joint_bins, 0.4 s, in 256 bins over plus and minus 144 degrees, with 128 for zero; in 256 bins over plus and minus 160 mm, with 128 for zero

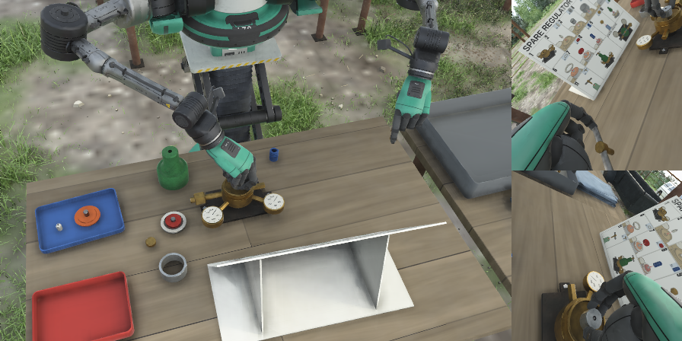R joints 117 53 -115 105 101 -41 -4, 527 -125 94, 0 -1 -100, 62 79 -1, 20, tips 15 28 124, 24 63 126, 5 62 125, -10 42 56, -22 42 51. L joints 71 77 -55 110 91 -63 -5, 505 288 141, -1 0 -100, -82 58 1, 43, tips 15 -8 125, 15 -85 125, 6 -45 63, -10 -43 56, -22 -42 51. Torso joints 230. Base. Camera 1217 -322 982, -61 21 -76, 29 96 4

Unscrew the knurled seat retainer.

113 121 147 110 145 104 80 14 128 128 128 128 128 128 128 128 128 128 128 128 128 128 128 128 128 128 128 128 128 128 73 128 128 128 128 128 128 128 128 128 128 128 128 128 128 128 127 128 128 128
